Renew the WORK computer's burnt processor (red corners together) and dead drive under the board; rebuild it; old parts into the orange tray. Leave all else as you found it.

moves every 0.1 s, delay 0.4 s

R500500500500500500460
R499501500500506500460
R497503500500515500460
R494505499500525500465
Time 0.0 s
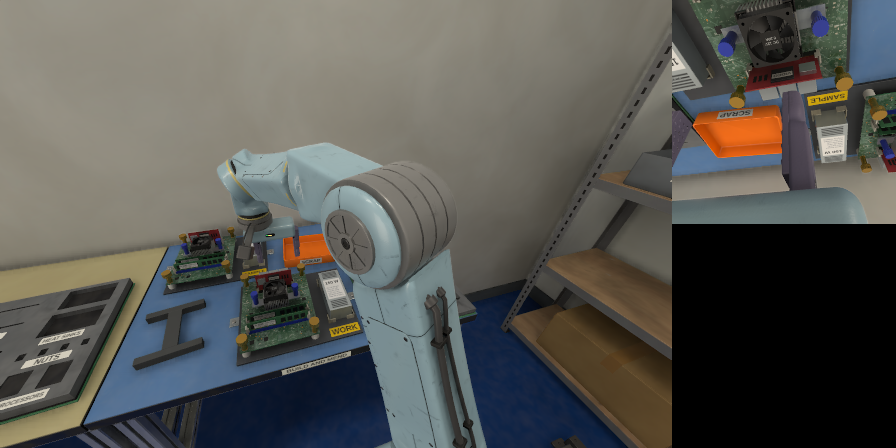C532 R455590354499600500404499472072e509528294

R492507499500535500500
R491508499500541500500
R491509500500542500500
R491510499500543500500
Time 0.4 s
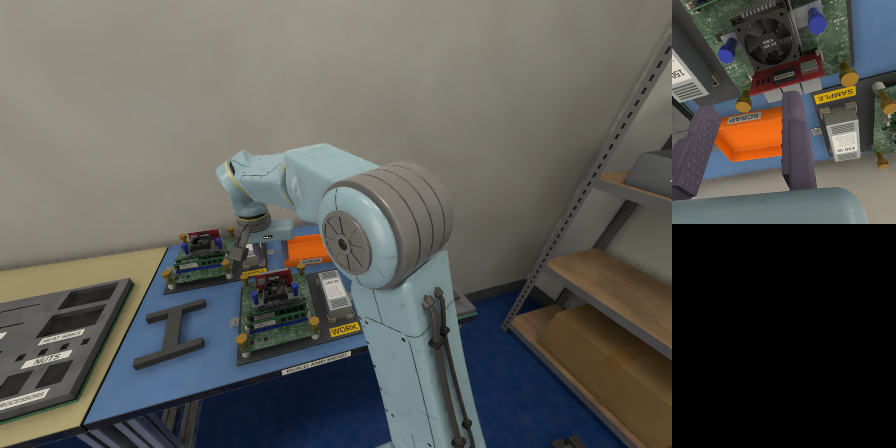C532 R454591353499600500401499488041e508528294

R491511499500542500500
R491512499500542500500
R491514500500542500500
R493515499500535500500
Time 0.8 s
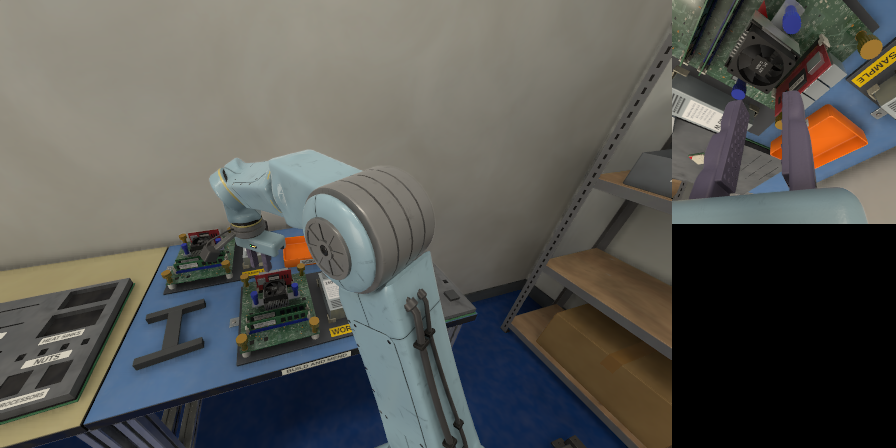C532 R450595353499600500412499547026e504529294

R496515500500523500500
R498510500500513501500
R499504500
R499500499500501500500
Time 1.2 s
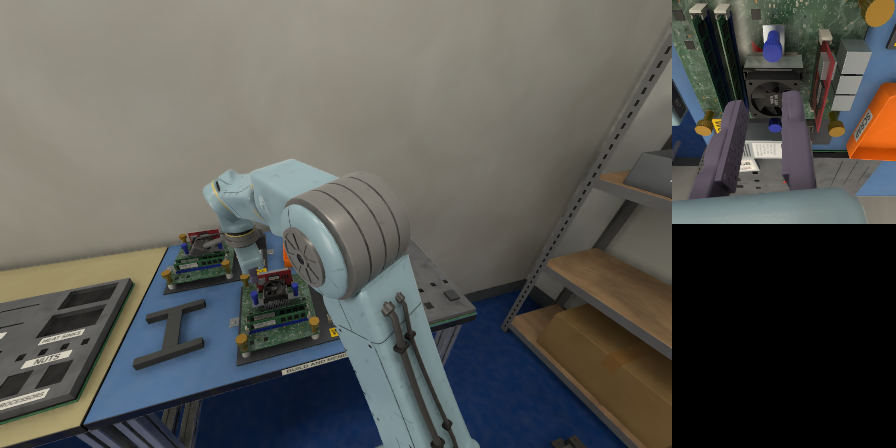C532 R446601353500600500457500590026e499531294

hold
R500500500
R500506500
R500516501
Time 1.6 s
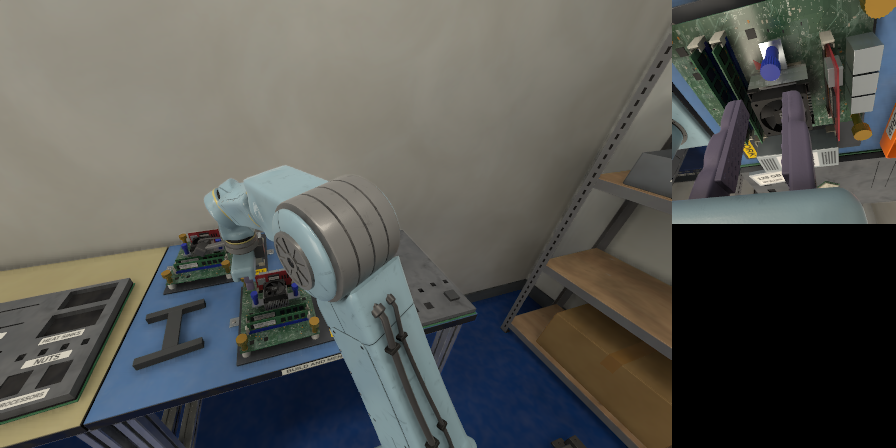C532 R445604353499600500473500596026e497532294

R500523501
R500525500
R500521498
R501514497
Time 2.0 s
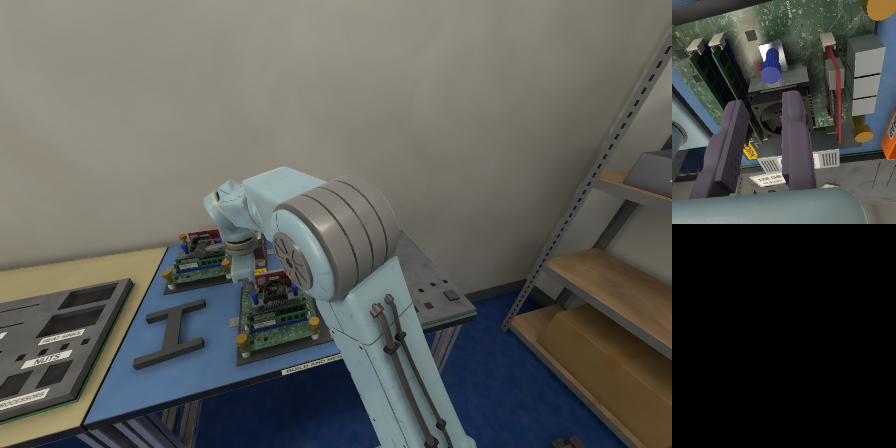C532 R445606353499600500473500596026e496532294

R501507496
hold
hold
R500500499500500500474
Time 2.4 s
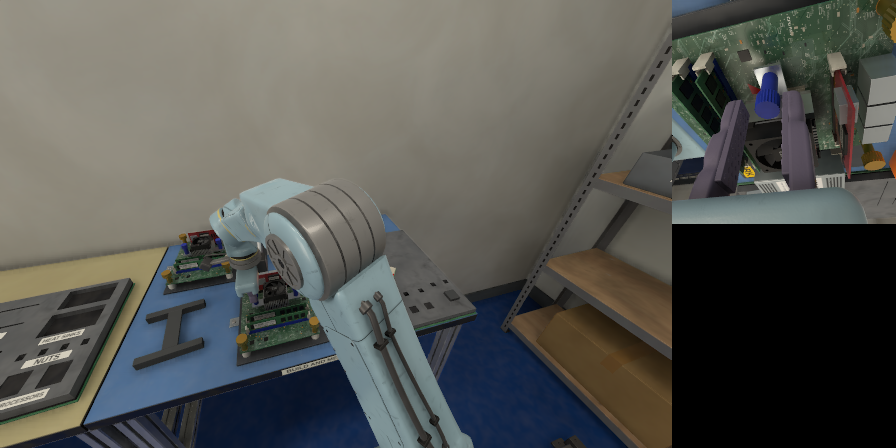C532 R445616352499600500473500596026e494533296

hold
hold
hold
hold
hold
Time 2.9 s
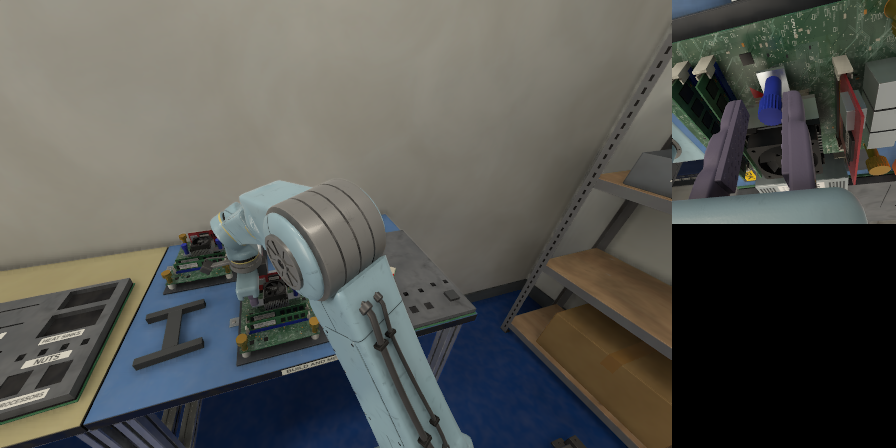C532 R445617352499600500473500596026e494533296

hold
hold
R500496500
R500490500
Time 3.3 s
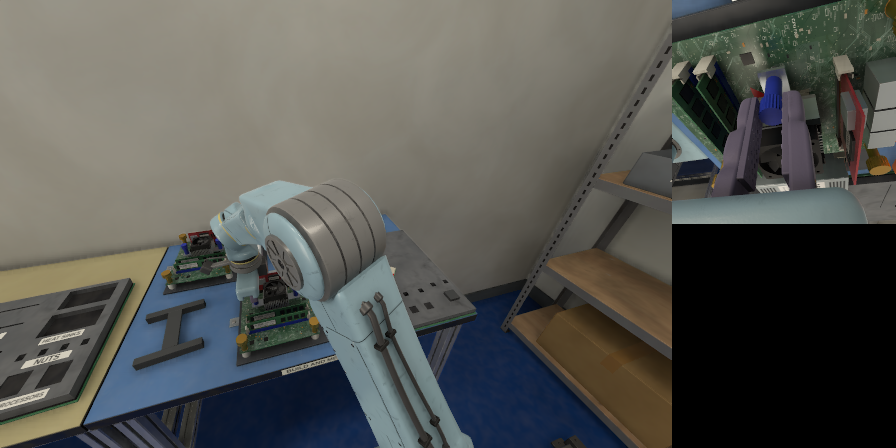C532 R445617352499600500473500596016e494533296

R500483500
R500481500
R502477500
R506474502
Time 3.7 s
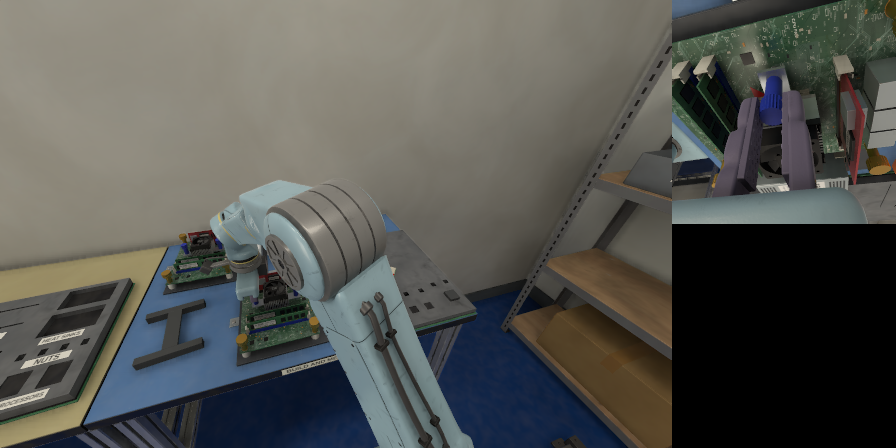C532 R445616352499600500473500596015e494533295

R521481507
R538490511
R549498514
R554503516
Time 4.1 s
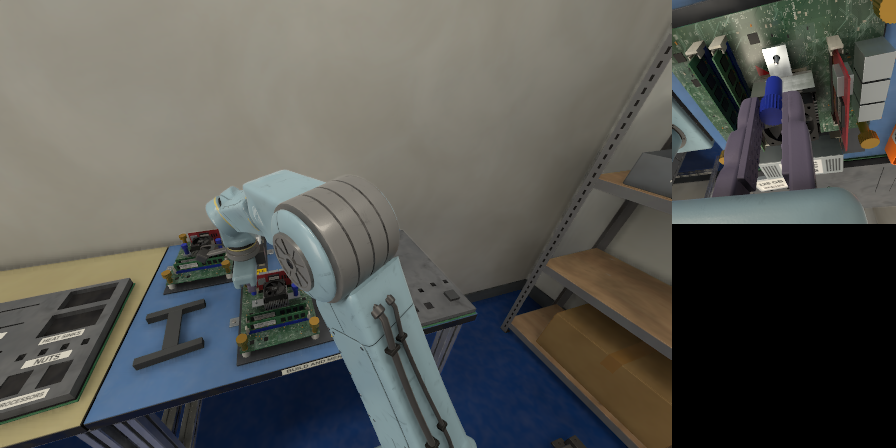C532 R446606352499600500473500596015e497532294

R556506517
R557508516
R556510516
R555511516
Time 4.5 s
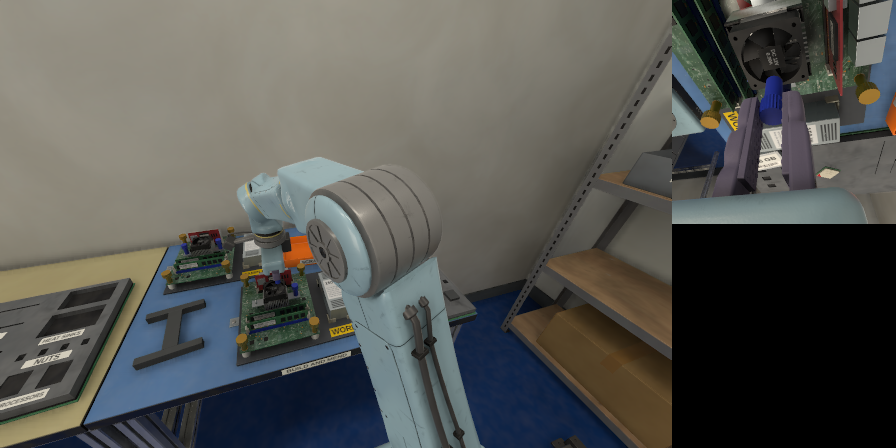C532 R463603357499600500473499596015e505528292

R555513516
R554515515
R551518515
R545519513
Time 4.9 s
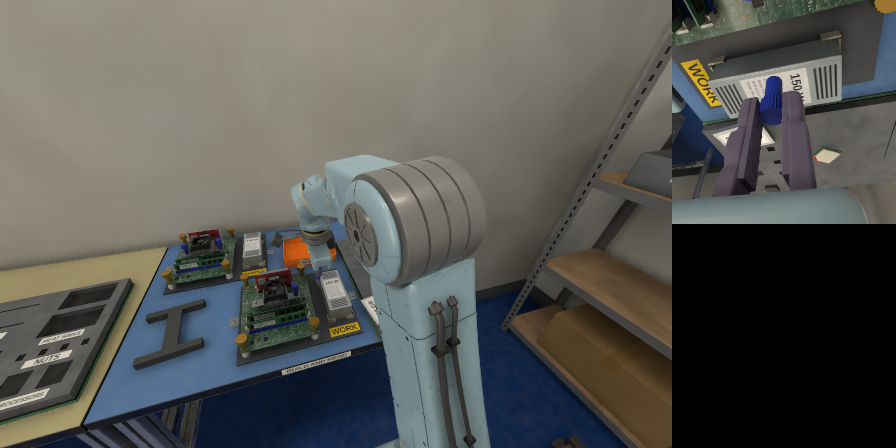C532 R488607364499600500473499596015e513526293

R531517509
R517514504
R506508501
R502503501
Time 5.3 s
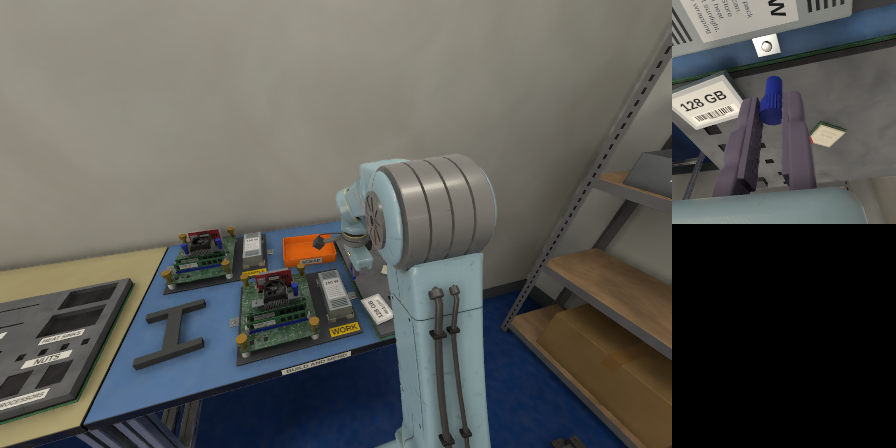C532 R510614371499600500473499596015e518527297

hold
hold
R499505500
R499510500
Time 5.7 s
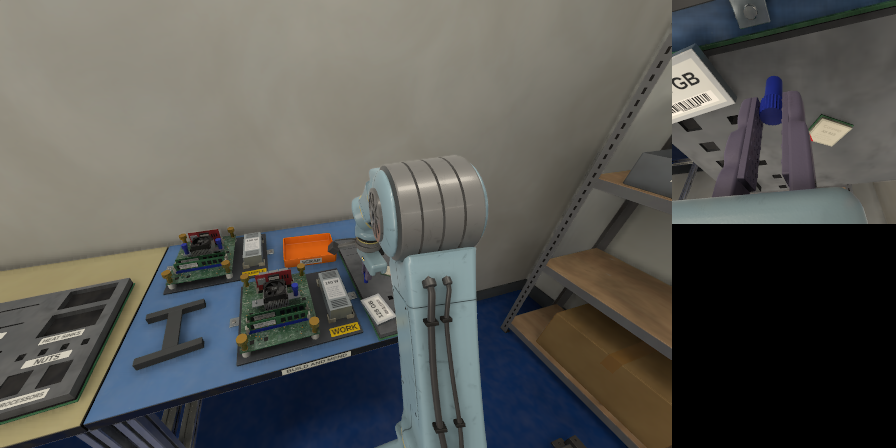C532 R517619373499600501473499596015e520528302

R499511499
R500509499
R500505500
hold
hold
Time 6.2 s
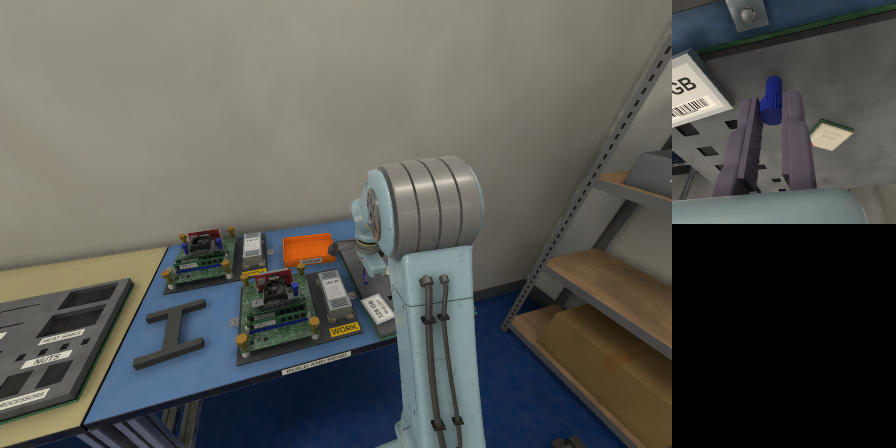C532 R517621373499600501473499596015e519529303

R500501500500500500511
hold
hold
hold
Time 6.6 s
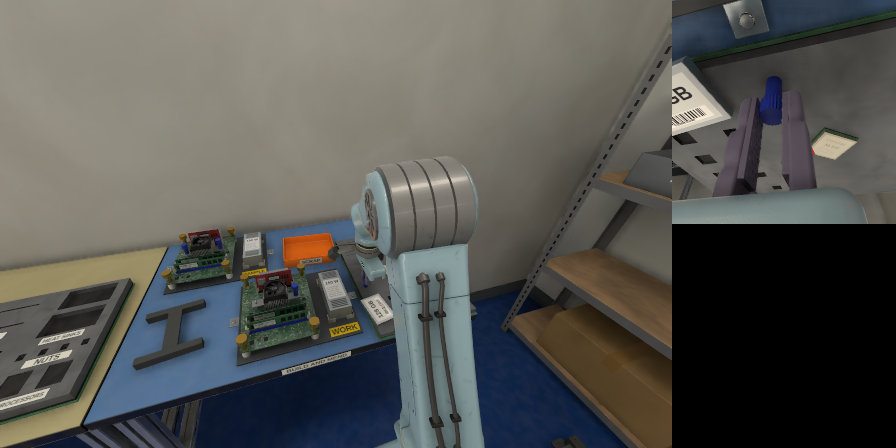C532 R517623373499600500473499596015e519529304

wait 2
R499498502
R499496503
R499490502
R499483500
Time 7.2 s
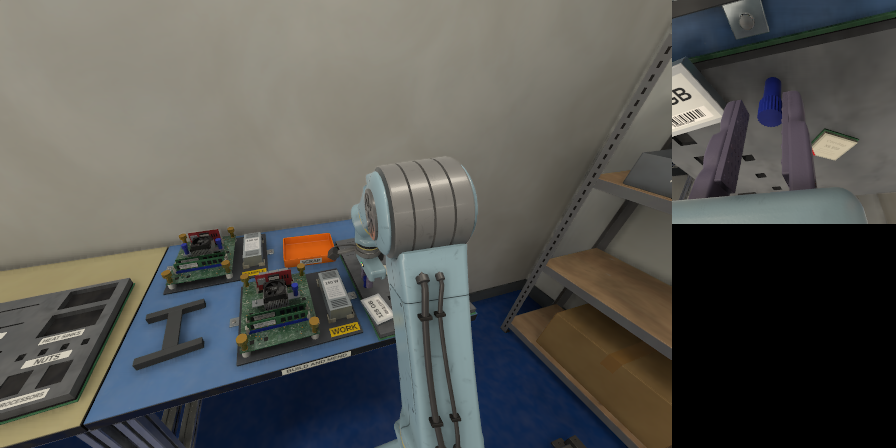C532 R517624373499600500473499596026e519529304

R496479498
R489478497
R475480493
R460483489
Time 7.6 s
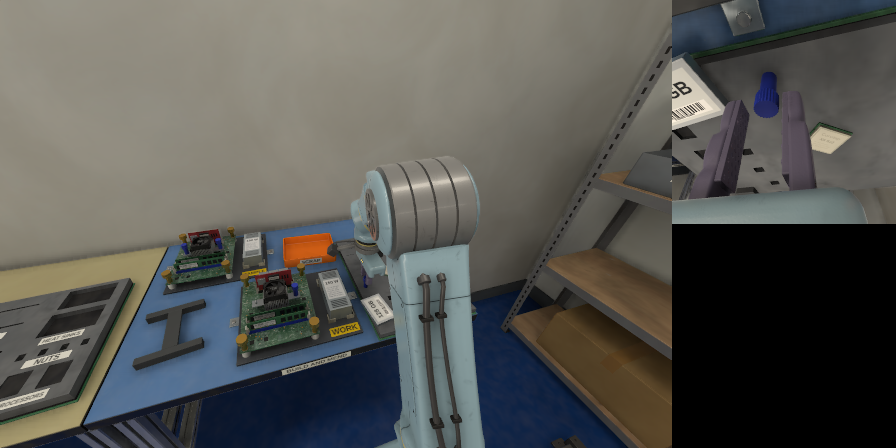C532 R517620373499600500473499596026e519529303

R452486487
R449490486
R448493486
R448496486
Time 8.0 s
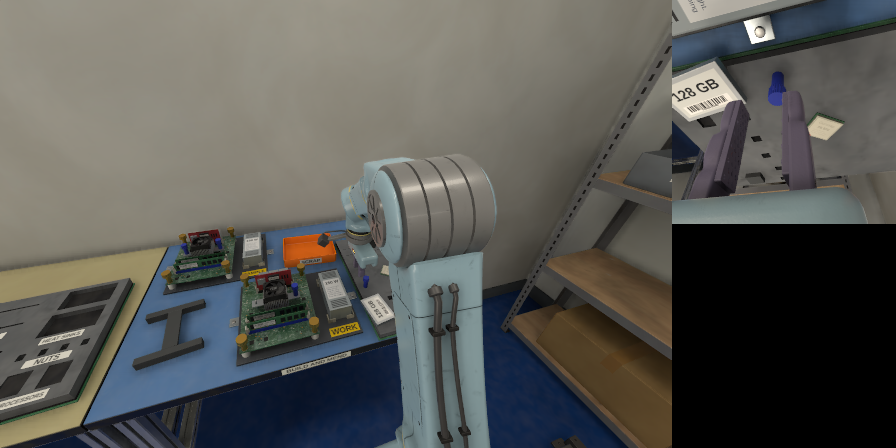C532 R509611371499600500473499596026e519527298

R451500487
R456503488
R470506491
R484508495
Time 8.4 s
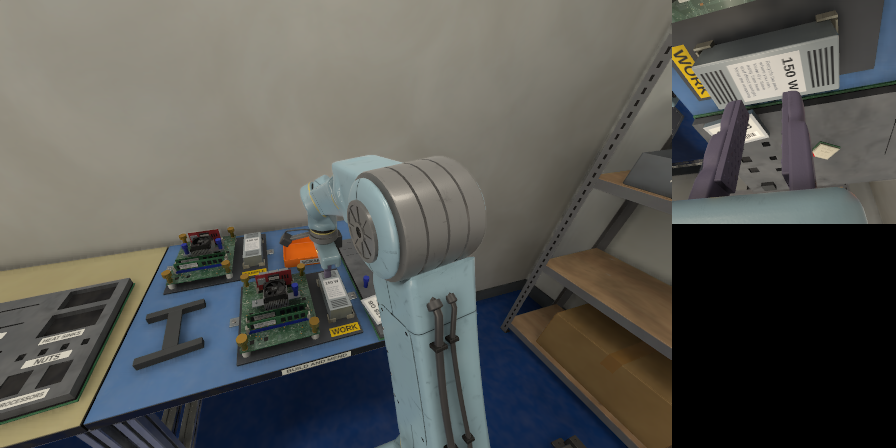C532 R486607365499600500473500596026e514527294

R493507498
hold
hold
hold
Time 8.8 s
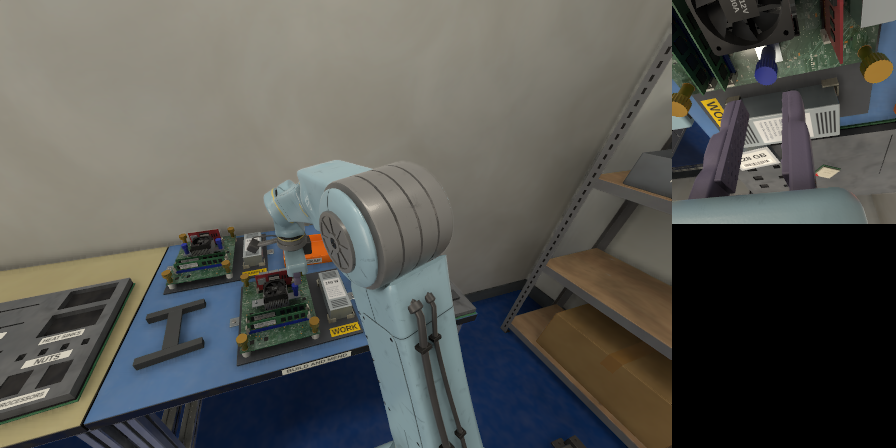C532 R470609360499600500473500596026e508528294

hold
R500506501
R500512501
R500515500
R500513499
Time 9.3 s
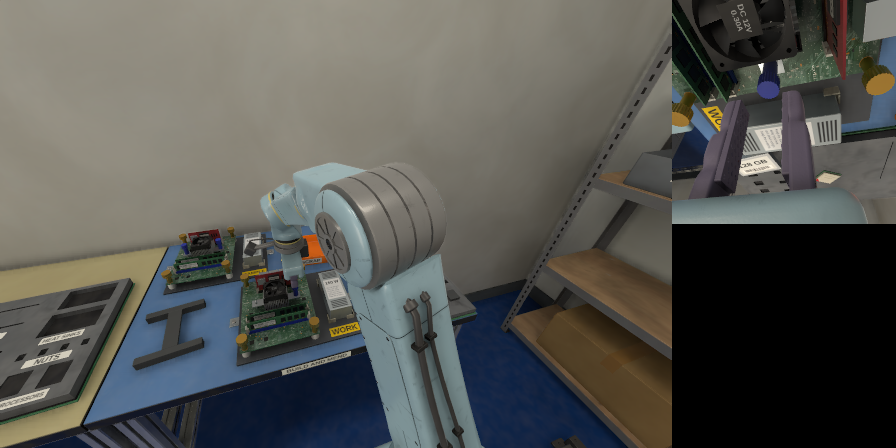C532 R469610360499600500473500596026e506529294

R501510498
R501506496
hold
hold
